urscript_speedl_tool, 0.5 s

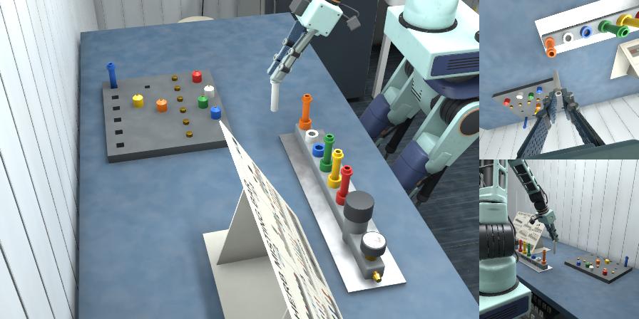R 79 641 1113, -49 86 -10, 20 0 -98, 15. Base. Camera 834, 0 62 78, 100 1 0

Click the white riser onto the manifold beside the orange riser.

speedl(in_tool([0.134, 0.107, -0.026, 0.00, 0.00, 0.00]), a=5)
rq_move(255)
set_base([0.000, 0.000, 0.000])
